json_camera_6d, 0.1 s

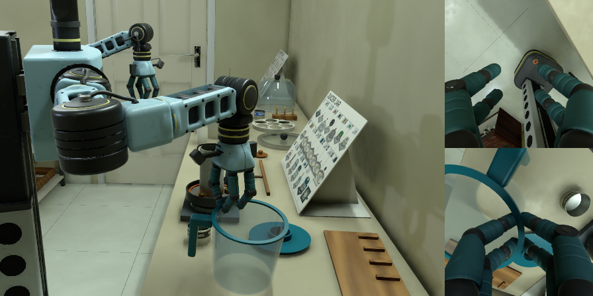R 18 112 870, -2 95 31, -54 -27 80, 0, tips 18 -6 130, 19 7 130, -19 6 130, -19 -6 130. L -273 -171 1509, -2 95 30, 74 22 -64, 42, tips 18 29 131, 19 -29 131, -19 -29 131, -19 29 131. Base. Camera 521, 2 -95 -31
{"right": {"position": [0.018, 0.112, 0.870], "rotation": [-0.841, 0.147, -0.521, -0.541, -0.270, 0.797], "gripper": 0.000, "thumb": [0.018, -0.006, 0.130], "index": [0.019, 0.007, 0.130], "middle": [-0.019, 0.006, 0.130], "ring": [-0.019, -0.006, 0.130]}, "left": {"position": [-0.273, -0.171, 1.509], "rotation": [0.674, -0.212, 0.708, 0.739, 0.220, -0.637], "gripper": 0.042, "thumb": [0.018, 0.029, 0.131], "index": [0.019, -0.029, 0.131], "middle": [-0.019, -0.029, 0.131], "ring": [-0.019, 0.029, 0.131]}, "base": [0.000, 0.000, 0.000]}

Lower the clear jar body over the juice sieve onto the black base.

{"right": {"position": [0.019, 0.103, 0.868], "rotation": [-0.841, 0.145, -0.522, -0.541, -0.268, 0.797], "gripper": 0.000, "thumb": [0.019, 0.017, 0.116], "index": [0.019, -0.026, 0.107], "middle": [-0.019, -0.026, 0.106], "ring": [-0.019, 0.026, 0.107]}, "left": {"position": [-0.273, -0.170, 1.509], "rotation": [0.674, -0.212, 0.708, 0.739, 0.218, -0.638], "gripper": 0.043, "thumb": [0.018, 0.029, 0.131], "index": [0.019, -0.029, 0.131], "middle": [-0.019, -0.030, 0.131], "ring": [-0.019, 0.029, 0.131]}, "base": [0.000, 0.000, -0.001]}
